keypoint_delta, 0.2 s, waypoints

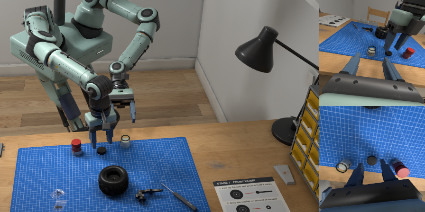R -148 999 1178, 0 100 0, -87 0 -48, 48. L -81 987 1297, 16 34 -93, -99 0 -17, 66. Camera 1798, 3 58 81, 100 -5 0

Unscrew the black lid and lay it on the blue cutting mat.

R495454508500499500500499500 L500500500500500500500500500
